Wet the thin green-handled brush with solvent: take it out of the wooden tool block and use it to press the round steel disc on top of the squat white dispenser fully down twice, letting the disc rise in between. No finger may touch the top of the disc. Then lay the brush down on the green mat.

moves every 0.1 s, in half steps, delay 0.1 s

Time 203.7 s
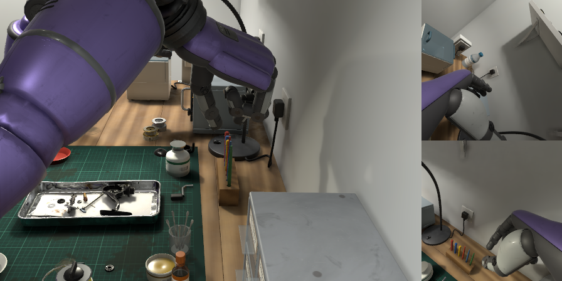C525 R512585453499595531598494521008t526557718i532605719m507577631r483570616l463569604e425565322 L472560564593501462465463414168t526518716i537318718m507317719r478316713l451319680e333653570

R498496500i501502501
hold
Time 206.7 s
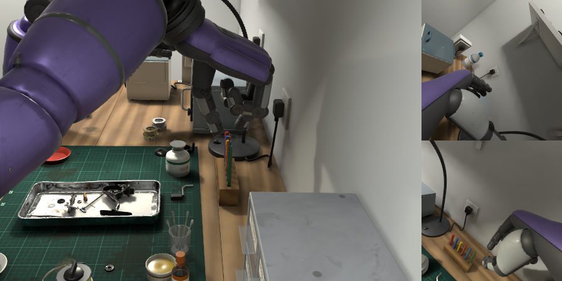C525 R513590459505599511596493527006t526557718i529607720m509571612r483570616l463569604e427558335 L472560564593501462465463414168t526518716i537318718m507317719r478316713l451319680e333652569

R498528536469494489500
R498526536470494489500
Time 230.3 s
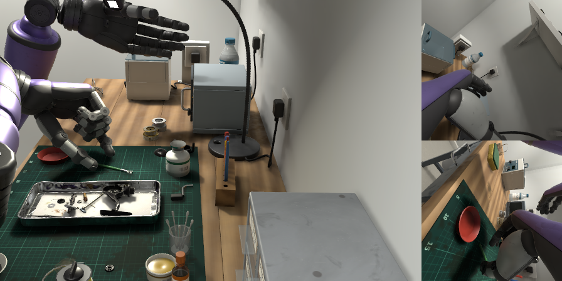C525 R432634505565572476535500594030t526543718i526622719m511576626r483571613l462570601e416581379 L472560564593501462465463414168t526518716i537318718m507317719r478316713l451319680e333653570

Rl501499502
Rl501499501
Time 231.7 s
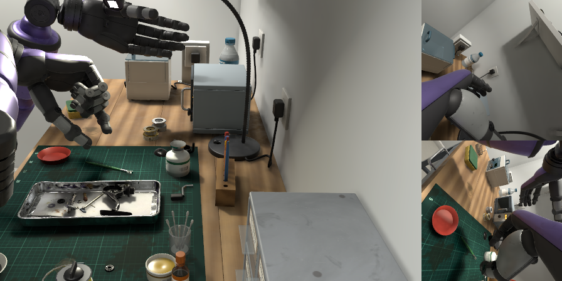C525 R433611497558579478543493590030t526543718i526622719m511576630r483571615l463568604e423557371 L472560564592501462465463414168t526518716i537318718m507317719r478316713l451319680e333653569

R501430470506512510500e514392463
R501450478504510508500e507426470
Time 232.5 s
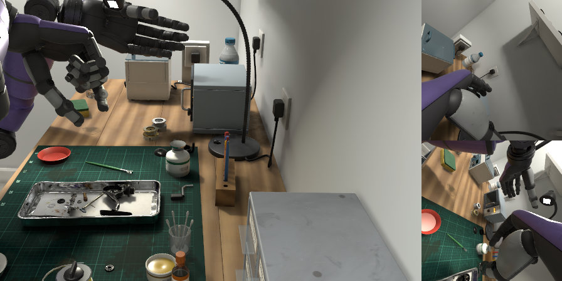C525 R433597490551583478551491585030t526543718i526622719m511576630r483571615l463568604e424537366 L472560564593501462465463414168t526518716i537318718m507317719r478316713l451319680e332652569

hold
hold
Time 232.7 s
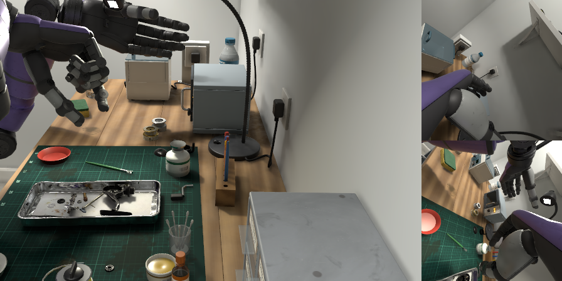C525 R433597490551583478551491585030t526543718i526622719m511576630r483571615l463568604e424537366 L472560564592501462465463414168t526518716i537318718m507317719r478316713l451319680e332652569

hold
hold
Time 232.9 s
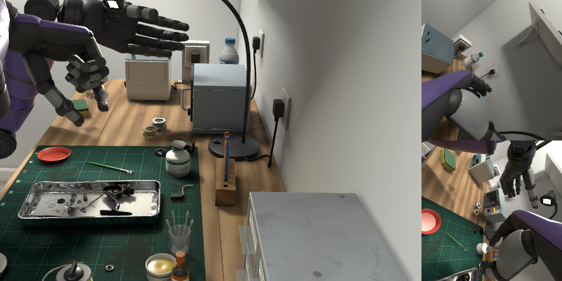C525 R433597490551583478551491585030t526543718i526622719m511576630r483571615l463568604e424537366 L472560564593501462465463414168t526518716i537318718m507317719r478316713l451319680e332652569

hold
hold
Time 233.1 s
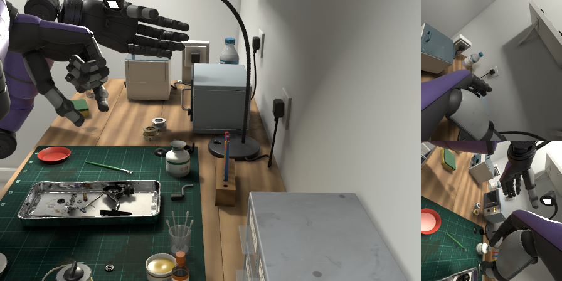C525 R433597490551583478551491585030t526543718i526622719m511576630r483571615l463568604e424537366 L472560564592501462465463414168t526518716i537318718m507317719r478316713l451319680e332652569

hold
hold
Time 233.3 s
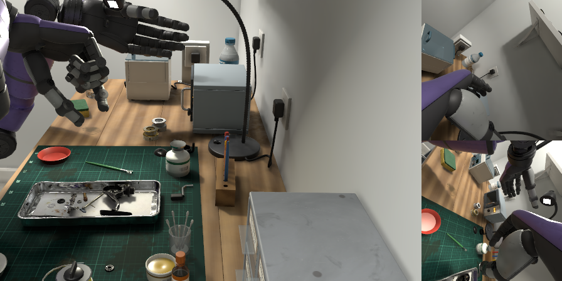C525 R433597490551583478551491585030t526543718i526622719m511576630r483571615l463568604e424537366 L472560564593501462465463414168t526518716i537318718m507317719r478316713l451319680e332652569

done
